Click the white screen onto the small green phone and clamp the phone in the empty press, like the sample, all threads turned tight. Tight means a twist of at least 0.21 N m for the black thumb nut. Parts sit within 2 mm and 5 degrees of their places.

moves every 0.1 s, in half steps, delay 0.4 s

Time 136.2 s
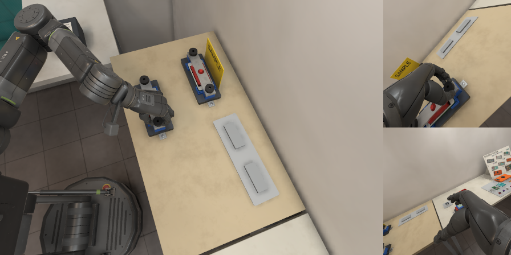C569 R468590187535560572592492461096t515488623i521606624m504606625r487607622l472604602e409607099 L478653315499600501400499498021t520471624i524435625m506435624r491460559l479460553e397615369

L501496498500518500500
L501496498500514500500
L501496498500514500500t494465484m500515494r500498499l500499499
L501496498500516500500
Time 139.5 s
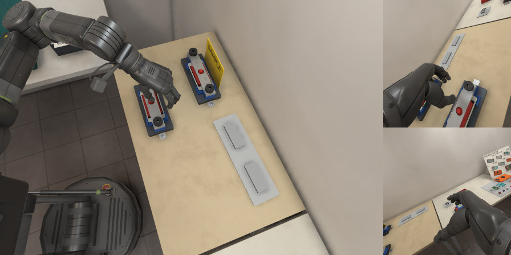C569 R468590187535560572592493461096t515488623i521606624m504606625r487607622l472604602e409607099 L482638328505600497404505527040t515481624i524426625m507426625r490460566l479461559e390614370

L534480615493490487500
L533480613493490487500
L533480613492488486500
L532482607492490489500e537492495
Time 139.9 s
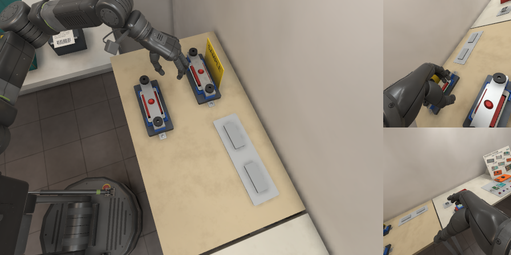C569 R468590187535560572592492461096t515488623i521606624m504606625r487607622l472604602e409607099 L490634353513599490403515519040t515481624i524426625m507426625r490460566l479461559e388615370

L529482599492490489500
L524484580496492491500
L516490557497494494500
L509492533
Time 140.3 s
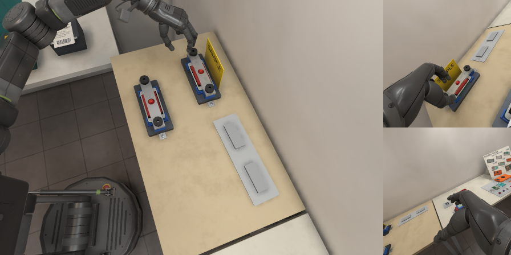C569 R468590187535560572592492461096t515488623i521606624m504606625r487607622l472604602e409607099 L497630375522596486404524511040t515481624i524426625m507426625r490460566l479461559e393615369

L504494514
hold
hold
hold
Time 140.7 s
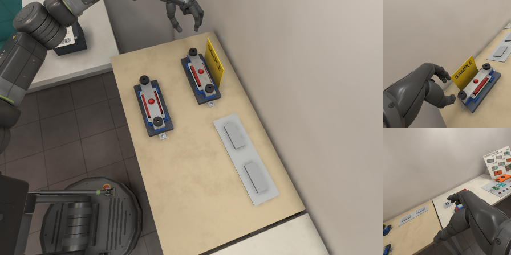C569 R468590187535560572592492461096t515488623i521606624m504606625r487607622l472604602e409607099 L501628388527595484404529506040t515481624i524426625m507426625r490460566l479461559e399613368

hold
hold
L499496497
hold
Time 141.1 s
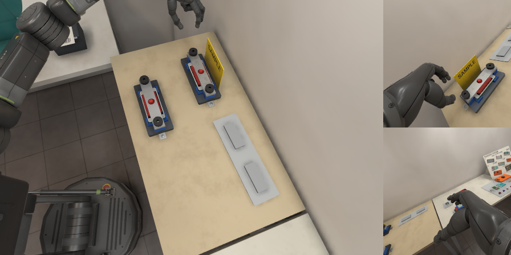C569 R468590187535560572592493461096t515488623i521606624m504606625r487607622l472604602e409607099 L502628390528595484405529506040t515481624i524426625m507426625r490460566l479461559e401613368

hold
L499496497
hold
hold
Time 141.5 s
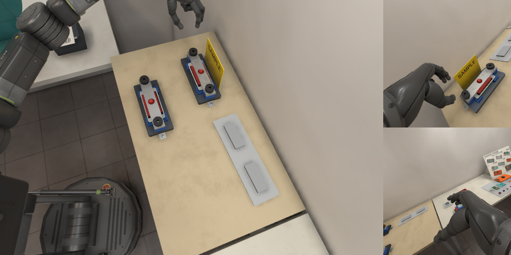C569 R468590187535560572592493461096t515488623i521606624m504606625r487607622l472604602e409607099 L502628390528595484405529506040t515481624i524426625m507426625r490460566l479461559e401613368

hold
hold
hold
hold
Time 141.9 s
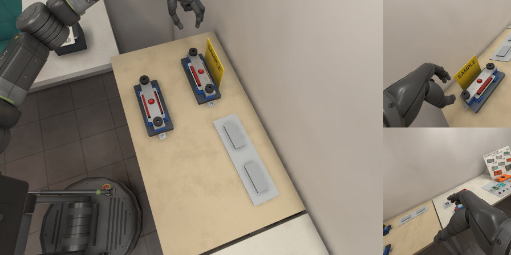C569 R468590187535560572592493461096t515488623i521606624m504606625r487607622l472604602e409607099 L502628390528595484405529506040t515481624i524426625m507426625r490460566l479461559e401613368

done
